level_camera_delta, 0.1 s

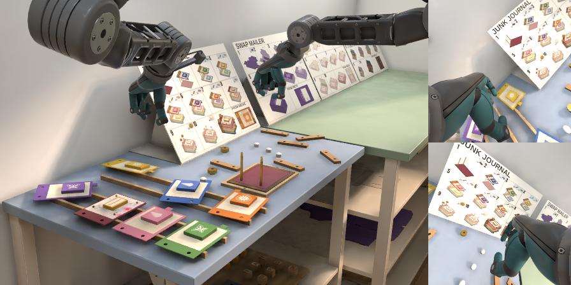R 153 343 1420, 0 100 1, -63 -1 78, 17, tips 17 25 106, 17 69 107, 6 44 74, -10 40 66. L -146 342 1174, 1 100 0, 63 0 -78, 32, tips 15 -15 109, 15 -79 109, 6 -44 74, -10 -40 66. Base. Camera 496, 0 32 95, 100 0 0

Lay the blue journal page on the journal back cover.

R500518500500500500499t500500500i500500500m500500500r500500501 L500517500t500500500i500500500m500500500r500500500 B500500500
